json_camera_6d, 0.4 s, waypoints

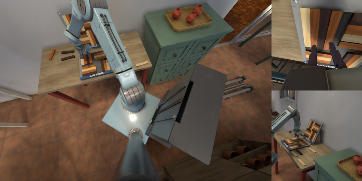R -441 -291 773, -13 40 90, 83 -46 33, 30. Camera 685, 0 -37 -93
{"arm": {"position": [-0.441, -0.291, 0.773], "rotation": [-0.545, -0.793, 0.273, 0.828, -0.457, 0.326], "gripper": 0.030}}

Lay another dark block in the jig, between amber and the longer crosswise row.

{"arm": {"position": [-0.505, -0.286, 0.760], "rotation": [-0.848, -0.512, 0.134, 0.521, -0.764, 0.382], "gripper": 0.030}}
